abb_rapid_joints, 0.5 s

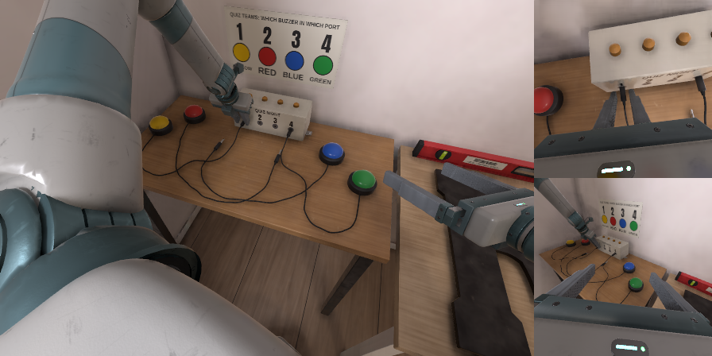R joints 32 13 -23 138 -132 86 12, 538 26 281, 49 78 -39, 81 -57 -12, 128. L joints -57 135 -2 93 58 -11 -85, 645 610 61, 44 17 -88, 35 -94 0, 28. Torso joints 699. Base. Camera 115 52 640, 49 41 -77, 64 -77 0
T_ROB_R: MoveAbsJ [31.8,13.2,-23.1,137.8,-131.9,85.8,11.9], vmax, fine, tool0;
T_ROB_R: g_MoveTo 128.0;
T_ROB_L: MoveAbsJ [-56.6,134.9,-2.3,93.0,58.2,-10.8,-85.4], vmax, fine, tool0;
T_ROB_L: g_MoveTo 28.2;
Set_torso [699.3];
Set_base [0.0,0.0,0.0];

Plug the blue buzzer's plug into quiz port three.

T_ROB_R: MoveAbsJ [31.9,13.1,-23.1,137.8,-132.0,85.8,11.9], vmax, fine, tool0;
T_ROB_L: MoveAbsJ [-44.0,126.8,-8.1,104.8,49.8,-16.3,-86.5], vmax, fine, tool0;
